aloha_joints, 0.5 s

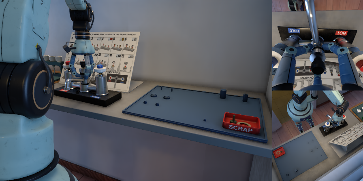R joints -27 10 108 -3 57 -33, 358 191 100, -8 0 -100, 48 88 -4, 30, tips 0 -23 146, 20 12 146, -20 12 145. Torso joints 193. Base. Camera -257 -404 308, 83 46 -32, 48 -88 -2
[-0.466, 0.171, 1.882, -0.054, 0.996, -0.581, 0.21, 0.000, -0.023, 0.146, 0.020, 0.012, 0.146, -0.020, 0.012, 0.145, 0.193, 0.000, 0.000, 0.000]

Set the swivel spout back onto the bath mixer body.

[-0.465, 0.176, 1.883, -0.053, 0.993, -0.582, 0.28, 0.000, -0.029, 0.146, 0.025, 0.015, 0.146, -0.025, 0.015, 0.146, 0.193, 0.000, 0.000, 0.000]
